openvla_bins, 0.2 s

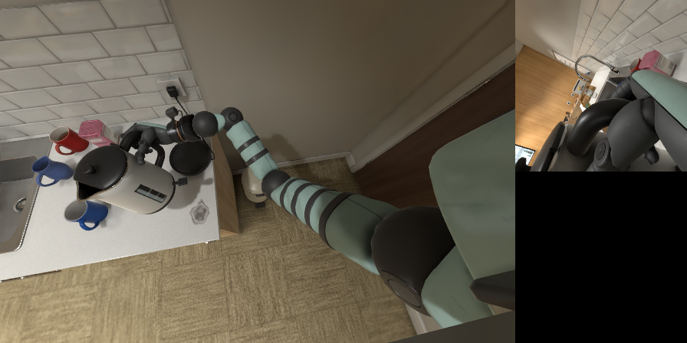R -371 -58 465, -62 70 -35, -78 -50 38, 60, tips 15 -38 107, 21 35 73, 5 39 70, -11 32 65, -23 21 67. Base. Camera 703, 0 -37 -93

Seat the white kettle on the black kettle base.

128 128 128 128 128 128 159 128 128 128 128 128 128 128 128 128 128 128 128 128 128 128 128 128 128
